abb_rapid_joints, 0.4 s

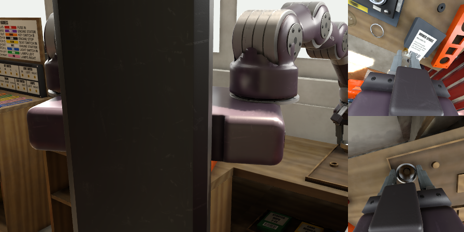R joints 29 83 10 33 0 38 0, 600 -490 46, 24 -14 -96, -48 -88 1, 57. L joints 2 29 33 84 0 33 -11, 479 204 167, 1 0 -100, -16 -99 0, 24. Torso joints 851. Base. Camera -672 -167 470, 94 20 -27, 20 -98 -1
T_ROB_R: MoveAbsJ [29.1,82.6,10.2,33.1,-0.2,37.8,-0.4], vmax, fine, tool0;
T_ROB_R: g_MoveTo 56.8;
T_ROB_L: MoveAbsJ [2.3,29.3,32.7,84.1,0.3,32.9,-11.5], vmax, fine, tool0;
T_ROB_L: g_MoveTo 24.2;
Set_torso [851.5];
Set_base [0.0,0.0,0.0];

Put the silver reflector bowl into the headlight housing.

T_ROB_R: MoveAbsJ [29.3,81.7,10.8,33.8,0.5,37.3,-1.0], vmax, fine, tool0;
T_ROB_R: g_MoveTo 46.7;
T_ROB_L: g_MoveTo 22.2;
